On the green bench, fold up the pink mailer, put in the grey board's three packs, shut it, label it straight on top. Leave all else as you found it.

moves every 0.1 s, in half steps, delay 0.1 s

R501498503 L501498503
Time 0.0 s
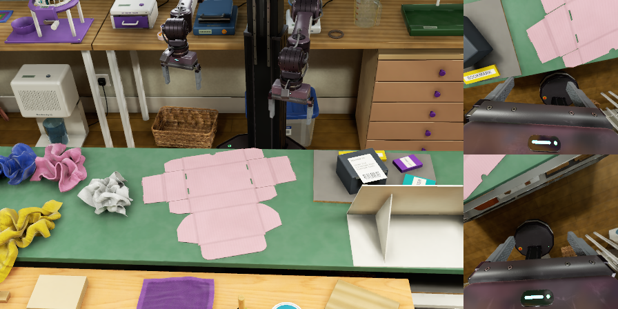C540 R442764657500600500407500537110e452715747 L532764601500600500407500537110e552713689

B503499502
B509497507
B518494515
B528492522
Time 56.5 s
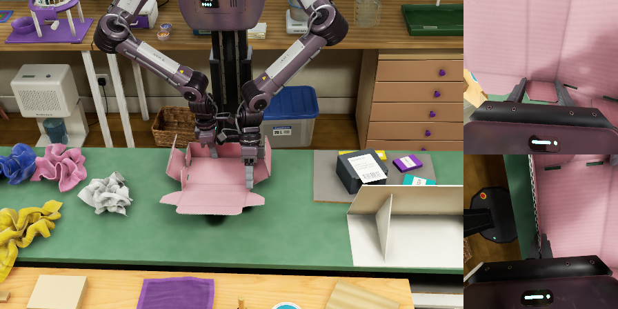C540 R469800601513599498492499400003e401688614 L497795560496588453507547588057e557683603

L505474539530500498500
L504476541535500497500
L504482545541502496500
L504484548544502495500
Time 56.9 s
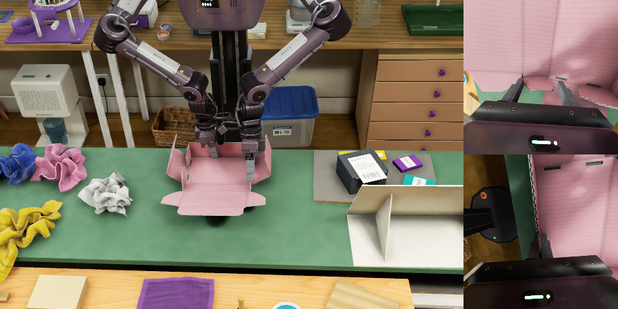C540 R469800602513599498492499400003e401688614 L498789565497595470507530595070e559679603

L507488548544500495500
L507496548541500496500
L507506548528500497500
L507516548
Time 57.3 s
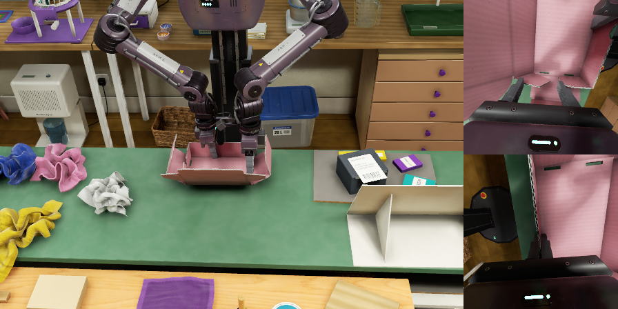C540 R469800602513599498492499400003e401688614 L499784573500600498508502600069e556677602

L507522543
L506526535
L505526522
L503524514503500499500
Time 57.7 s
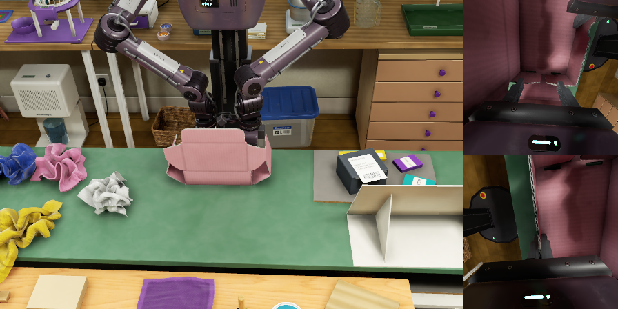C540 R469800602513599498492499400003e401688614 L499785581500600502508498600068e558678602

L500522507500500500500
L496522507
R498522503502502501500 L496522507502500501500
hold
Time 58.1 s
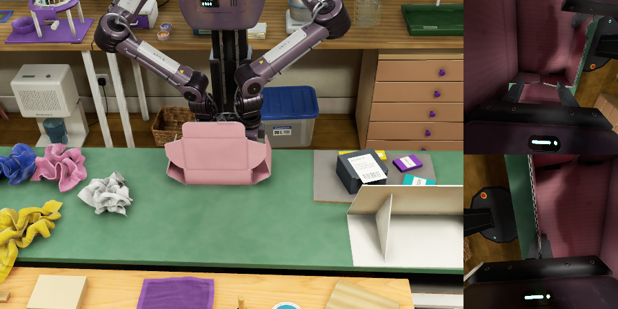C540 R469800602513599498492499400003e401688614 L499786582500600500508500600067e558679602

hold
L497522508
hold
R498522503502502501537
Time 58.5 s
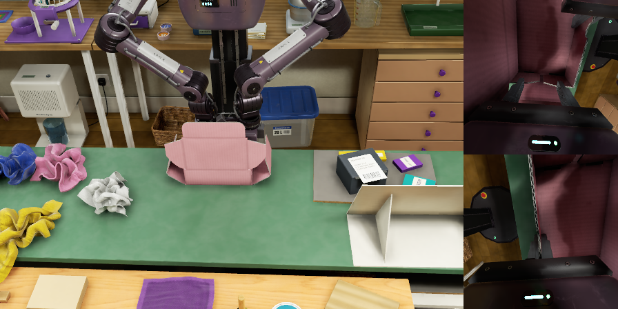C540 R469800602513599498492499400003e401688614 L499786582500600500507500600067e558679602

R498518503
R498516503
R499508504
R498504492
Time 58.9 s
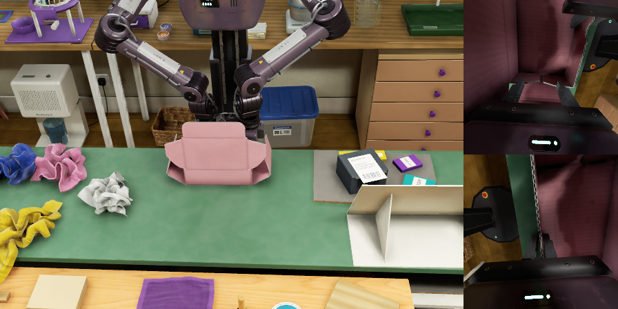C540 R469800603512599500492501400019e401688614 L499786582500600500507500600067e558679602

R498500492
R494480494500506500500
R487446498501516498500
R479422496502524497500
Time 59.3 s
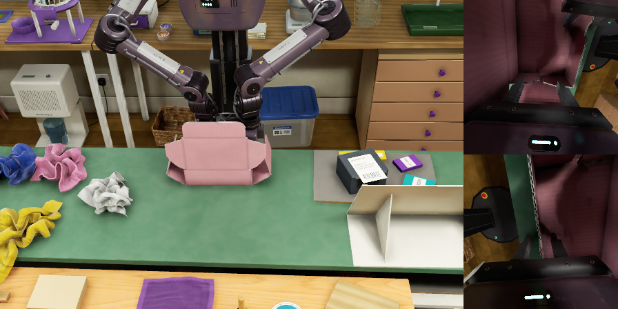C540 R469799602512599499490500401040e400687615 L499786582500600500507500600067e559679602

R473416494505528496500e451452513
R469428492506532494500
R466450490508534491500
R464468489509534489500
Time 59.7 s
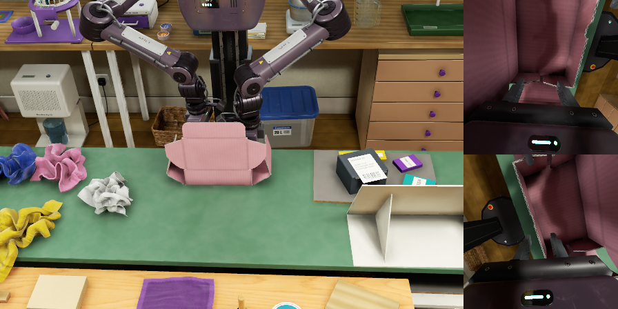C540 R462780600516599499466504406040e386678620 L499786582500600500508500600067e559679602

R464478489509534489500
R464480489509532489500
R464480489509532489500
R464480486509534489500
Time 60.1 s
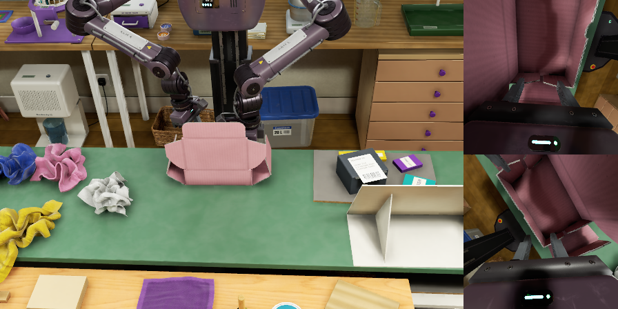C540 R454775597524597500444514419040e375677627 L499786582500600500508500600067e559679602

R463480487509534489500
R464480489508534488500e464492536
R466482487507534490500
R466486487509532489500
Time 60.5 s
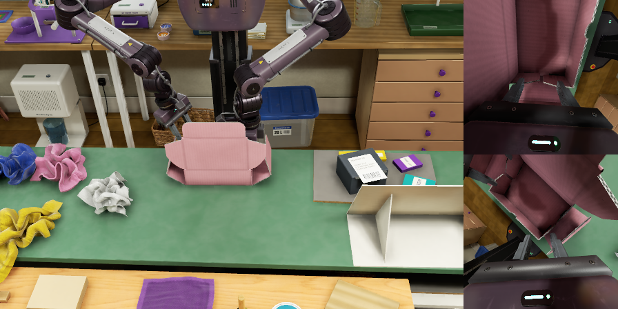C540 R446770594532595499426525437040e367676636 L499786582500600500508500600067e559679602

R467492488510532488500
R469500489512532489500
R472508489513530487500
R473514490514530485500
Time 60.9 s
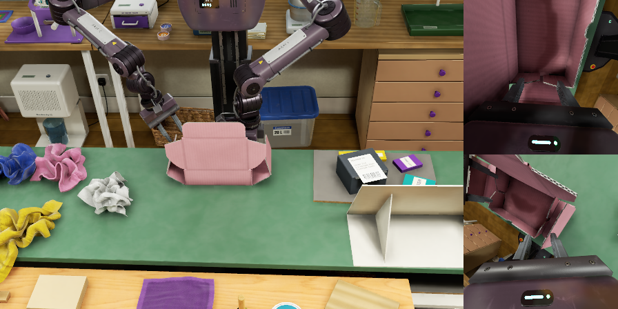C540 R440769592539592498417535457040e363677641 L499786582500600500508500600067e559679602

R474520492514530485500
R476520493514530485500
R474522492514530485500
R474524492514530485500
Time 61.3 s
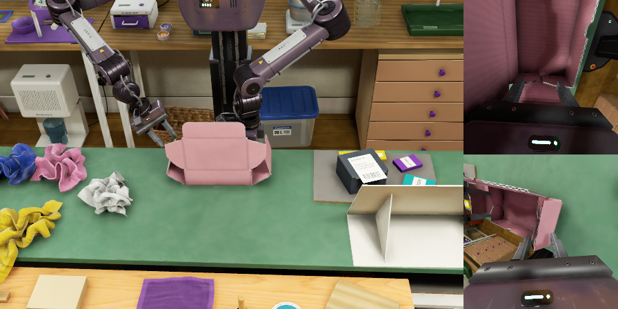C540 R434773590549587498414548481040e360680647 L499786582500600500508500600067e559679602

R475522491514530485500
R484528492510524488500
R498546496507512490500e509520489
R513554499501502491500e516524479
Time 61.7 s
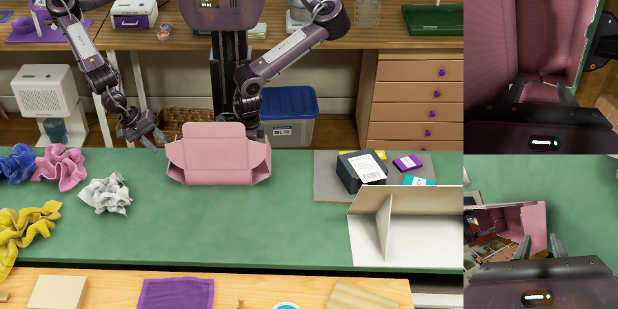C540 R428778588557582495418557505040e359684650 L499786582500600500508500600067e559679602

R520544499498500492500
R524534499499500490500
R527526499498500489500
R527516499498500489500
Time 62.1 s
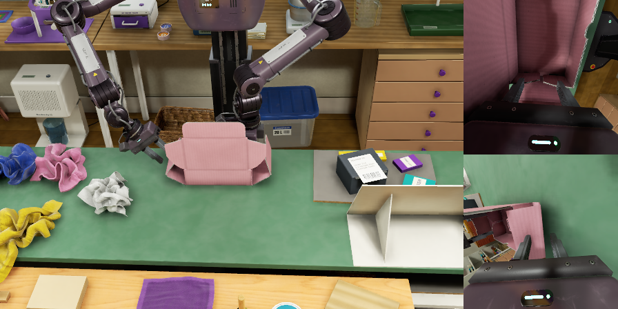C540 R433789587564576495424564506040e362690647 L498786582500600500508500600067e559679602

R527504499500500493500
R530496498500500500500
R535488497501500513500
R544484495497502522500 L500522507502502501500
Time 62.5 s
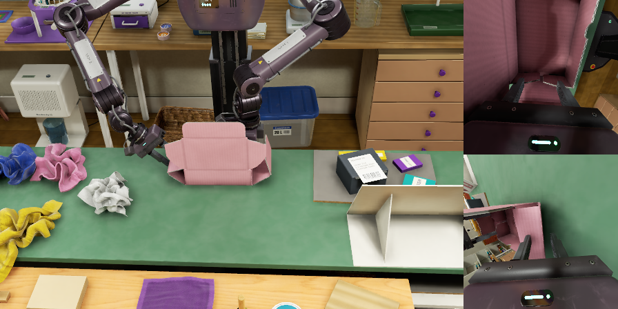C540 R438789587566575494426567506040e363691645 L498786582500600500508500600067e558679602

R543486493488508526500
R537486488481514526500
R532488488479516525500e506492487
R526494486478514526500e514498478
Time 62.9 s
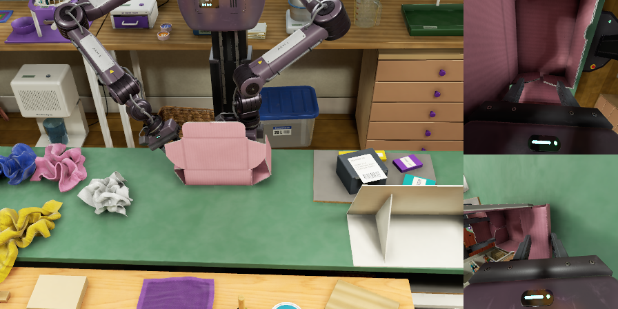C540 R446786585551584482415552506040e365690643 L498786582500600500508500600067e558679602

R517502485477512528500
R509508487477512528500
R503512488478510526500
R499512490481508521500
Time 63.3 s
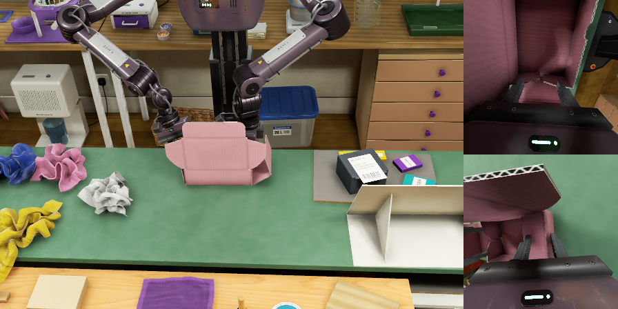C540 R449786583533588466407537507040e367691639 L498786582500600500508500600067e558679602

hold
R501504498498500503500
hold
R502502501500500500500
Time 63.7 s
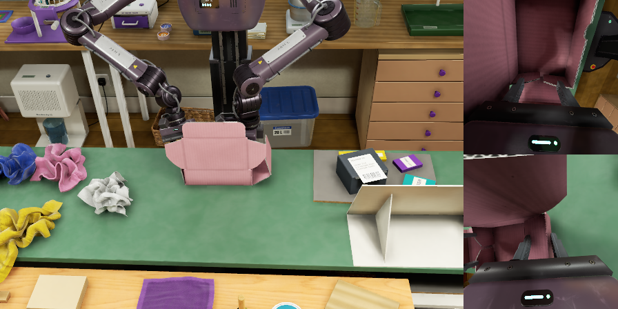C540 R449788581523588457404528507040e369693637 L498786582500600500508500600067e558679602

hold
R501506496492502509500
R501514491481504521500
R500518488476506525500
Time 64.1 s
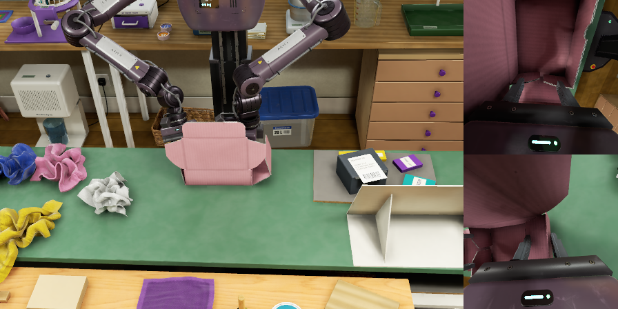C540 R449789581518587453403524507040e370694637 L498786582500600500508500600067e558679602

R497518486475506527500e535516473
R489522483474504528500
R485520483474502528500
R488512490483502518500
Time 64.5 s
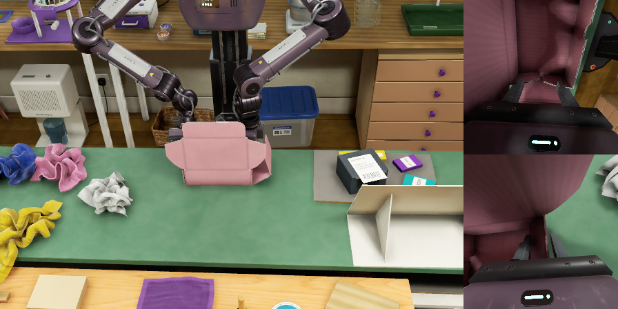C540 R448793578499578437400505508040e377697632 L498786582500600500508500600067e558679602

hold
R497500498499500502500
hold
R497502498499500502471
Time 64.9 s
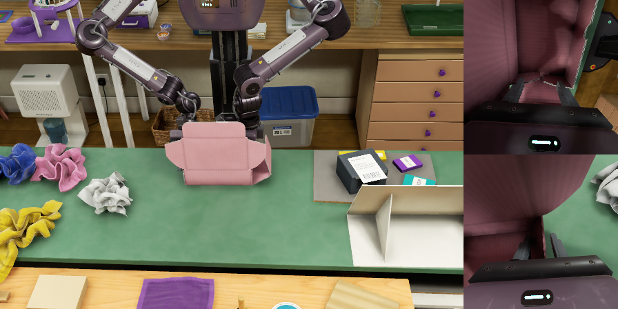C540 R447793577495574433400501507040e380698629 L498786582500600500508500600067e558679602

R494506498
R488510500
R491512499
R489512498
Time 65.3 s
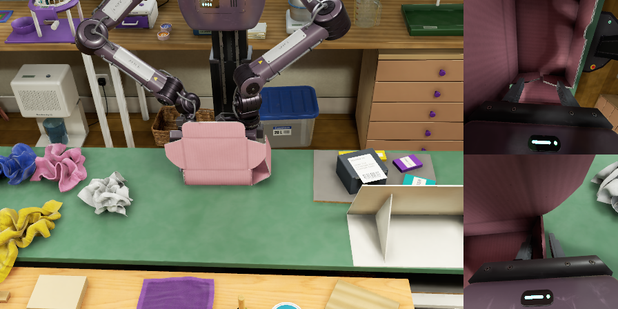C540 R447795577496574433400501507020e381698629 L498786582499600500508500600068e558679602

R489512498502502501500
R494516498
R494522498
R496526499
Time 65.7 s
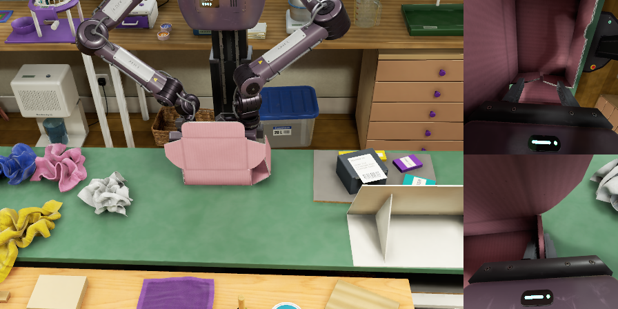C540 R446796577495574433400500508013e381699629 L498786582500600500508500600068e558679602

R496526499
R497528498
R497528498
hold
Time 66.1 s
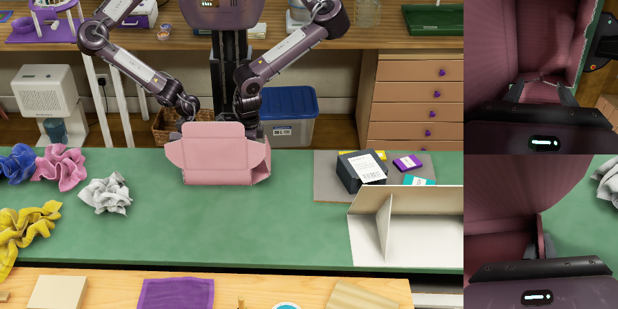C540 R446797577494575434400500509014e381700630 L498786582500600500508500600067e558679602

hold
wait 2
R495524497495498504493
R495524497495498504494e521498483
R495524497496498507493
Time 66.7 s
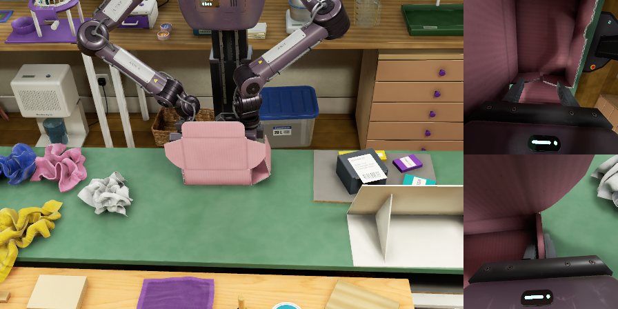C540 R446797577494576435400500508013e381700630 L498786582500600500508500600067e558679602

hold
R495522497496498507495
R495522497496500507495
R498522496494500506495
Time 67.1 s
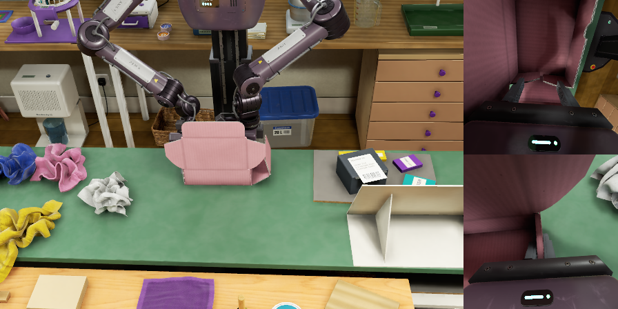C540 R446797577494576435400498508009e381700629 L498786582500600500508500600067e558679602

hold
hold
hold
R497520498496500507526
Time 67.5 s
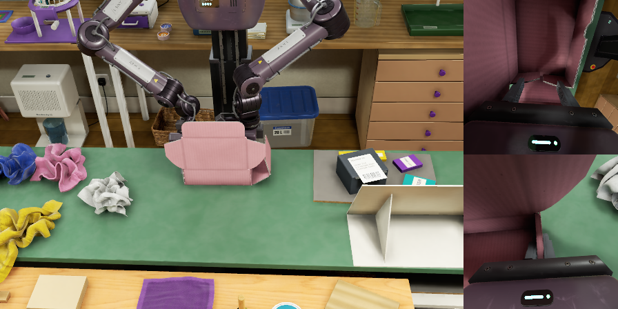C540 R446797577494576435400499507009e381699629 L498786582500600500508500600067e558679602

R495518497496500509500
R492516497495500518500
R488512497497502527500
R483510496497502537500
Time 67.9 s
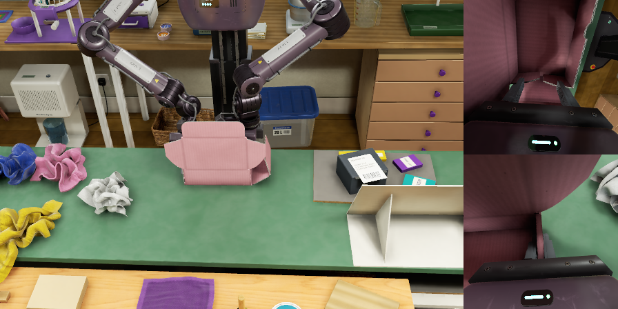C540 R445797577489575435401491506021e382701629 L498786582500600500508500600067e558679602

R485508497496502538500
R488514497492502526500
R493520496
R496524495491500506500
